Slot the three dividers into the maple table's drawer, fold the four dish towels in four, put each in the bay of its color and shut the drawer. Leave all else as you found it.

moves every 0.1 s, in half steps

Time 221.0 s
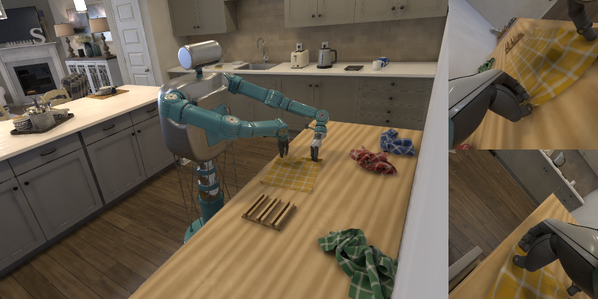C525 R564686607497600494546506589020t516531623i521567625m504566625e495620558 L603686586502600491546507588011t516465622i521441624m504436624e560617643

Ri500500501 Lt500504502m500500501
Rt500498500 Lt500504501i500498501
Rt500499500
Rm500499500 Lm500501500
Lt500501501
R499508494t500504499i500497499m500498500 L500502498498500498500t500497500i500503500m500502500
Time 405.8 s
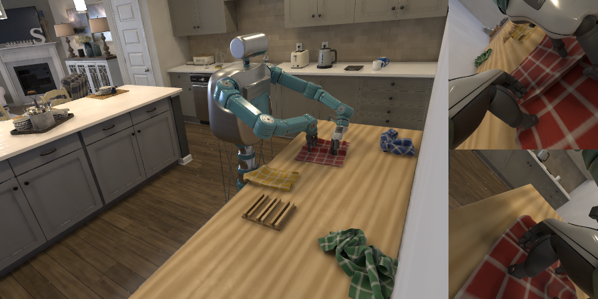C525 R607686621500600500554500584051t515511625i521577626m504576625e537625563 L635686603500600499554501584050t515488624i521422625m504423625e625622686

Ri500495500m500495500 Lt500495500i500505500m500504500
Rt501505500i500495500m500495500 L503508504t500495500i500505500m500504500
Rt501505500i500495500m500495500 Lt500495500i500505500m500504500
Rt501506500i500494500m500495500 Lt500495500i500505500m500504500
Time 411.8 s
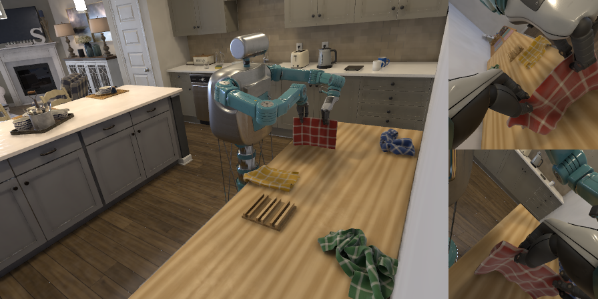C525 R597647631500600500557500582000t513535625i519549625m504552626e538606556 L624647613500600500557499582000t515464625i523451625m505450625e635605701

hold
hold
hold
hold
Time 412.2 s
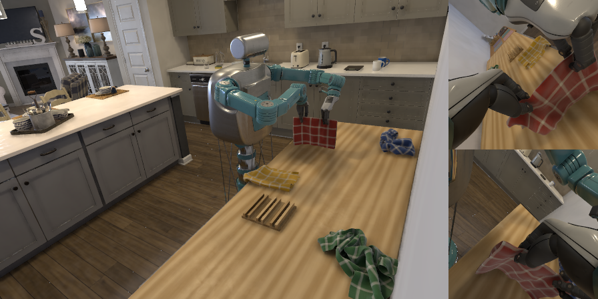C525 R597646632500600500557500582000t513535625i519549625m504552626e538605556 L624647613500600501557499582000t515464625i523451625m505450625e635605702

hold
hold
hold
hold
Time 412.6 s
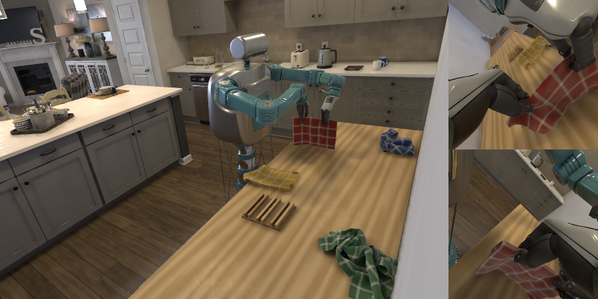C525 R597647632500600500557500582000t513535625i519549625m504552626e538605556 L624647613500600501558499582000t515464625i523451625m505450625e635605702

hold
hold
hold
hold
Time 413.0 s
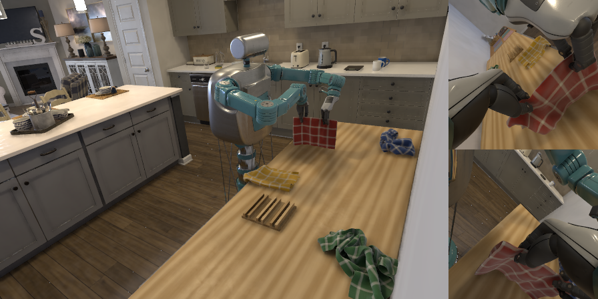C525 R597647632500600500557500582000t513535625i519549625m504552626e538605556 L624647613500600501558499582000t515464625i523451625m505450625e635605701

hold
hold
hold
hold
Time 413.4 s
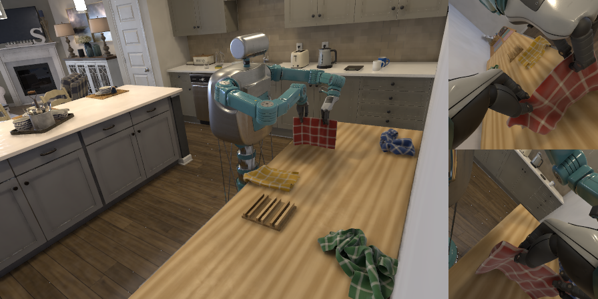C525 R597647632500600500557500582000t513535625i519549625m504552626e538605556 L624647613500600501558499582000t515464625i523451625m505450625e635605701

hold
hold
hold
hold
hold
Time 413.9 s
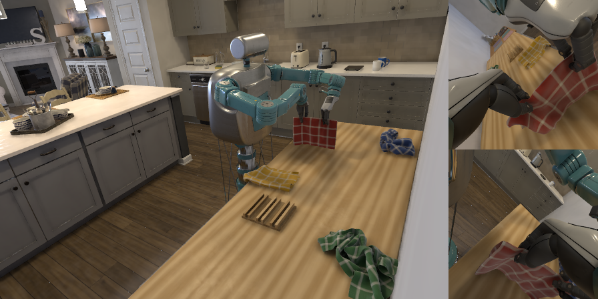C525 R597647632500600500557500582000t513535625i519549625m504552626e538605556 L624647613500600501558499582000t515464625i523451625m505450625e635605701

R500500500504500497500 L500500498502500498500
R500502500507500495500 L500502498505500495500
R498504498513500491500 L500504498511500492500
R497506496516500489500 L499504496516500489500
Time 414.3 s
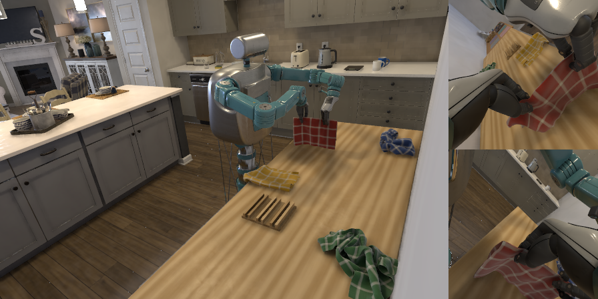C525 R597647632505600507557492582000t513535625i519549625m504552626e536608555 L624647613505600506557492582000t515464625i523451625m505450625e635604700

R497508494520500486500 L497506494518500488500
R495508495522500486500 L497508494518500488500
R493510493520500488500 L495510493518500488500
R492514489518500488500 L492512489516500489500
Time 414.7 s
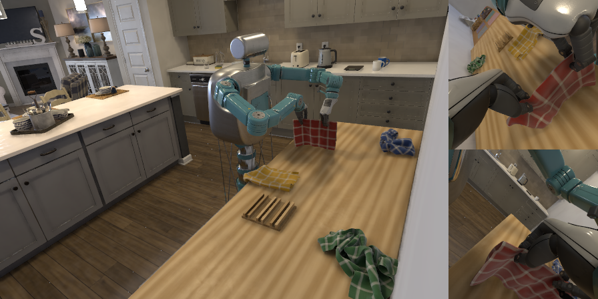C525 R596649631514597521555475579000t513535625i519549625m504552626e527615552 L623649612513597519556477580000t515464625i523451625m505450625e633601692

R489518484514500489500 L489516484512500490500e491486461
R486520478513500491500 L486518478511500492500
R481520473509500494500 L481520473509500494500
R478522468507500495500 L478522470507500495500
